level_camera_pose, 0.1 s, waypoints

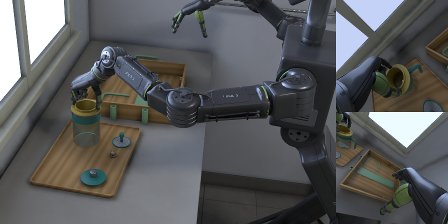R 124 684 1667, 0 100 0, -96 0 27, 96, tips 15 -12 123, 21 106 124, 4 106 125, -13 107 122, -28 104 102. L -222 831 1358, 0 100 1, 97 1 -26, 47, tips 16 -5 125, 15 -88 125, 6 -45 63, -10 -43 56, -22 -41 51. Camera 991, 3 53 85, 100 -6 0
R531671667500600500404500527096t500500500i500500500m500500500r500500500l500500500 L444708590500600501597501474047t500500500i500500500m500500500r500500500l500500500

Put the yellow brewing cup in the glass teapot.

L444708590499600501597501474051t500504500i500497500r500501501l501501501
